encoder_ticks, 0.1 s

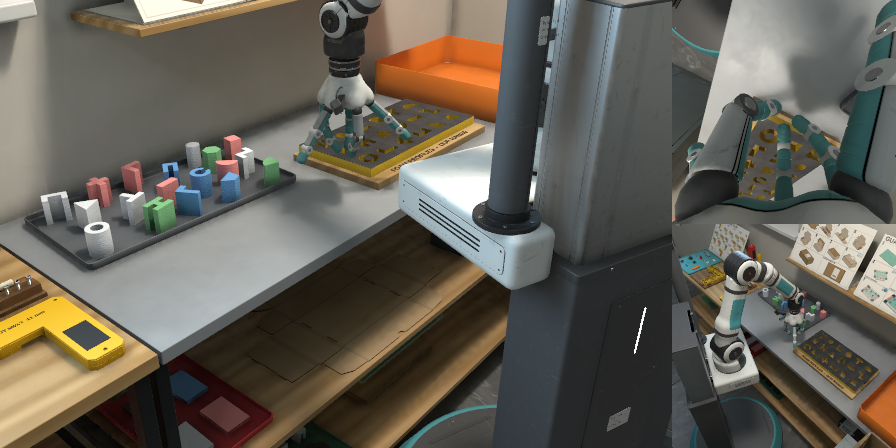R joints -22 13 125 -1 42 24, 444 152 879, 0 -1 -100, 100 -3 0, 21, tips 0 -19 147, 113 -36 129, 11 15 147, -11 15 147, -113 -36 129. Torso joints 604. Base. Camera -677 764 1410, 78 -41 -48, -47 -88 -2
1800,2193,3476,2037,2528,2325,21,0,-19,147,113,-36,129,11,15,147,-11,15,147,-113,-36,129,604,0,0,2048

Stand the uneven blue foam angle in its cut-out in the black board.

1731,2243,3406,2054,2544,2506,21,0,-19,147,113,-36,129,11,15,147,-11,15,147,-113,-36,129,604,0,0,2048
